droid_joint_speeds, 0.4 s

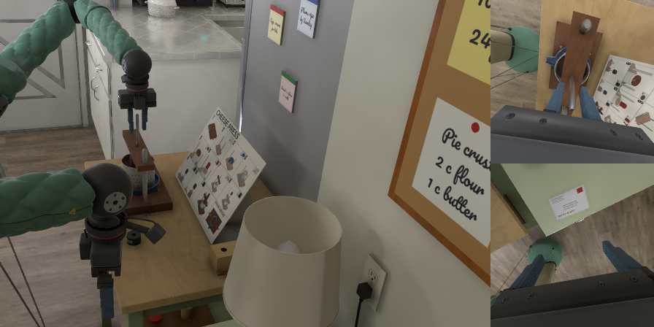R joints 20 115 -12 124 115 -85 26, 497 -549 303, 0 0 -100, 0 -100 0, 110. L joints 133 59 -120 134 -70 82 -11, 536 246 248, 0 0 -100, 98 20 0, 30. Torso joints 592. Base. Camera 564 -1275 968, 19 86 -48, 98 -17 9

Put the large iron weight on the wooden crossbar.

[0.00, 0.00, 0.00, 0.00, 0.00, 0.00, 0.00, 0.00, 0.07, 0.00, 0.08, -0.05, 0.12, 0.10, -0.03, 0.73, 0.000, 0.000, 0.000, 0.000]
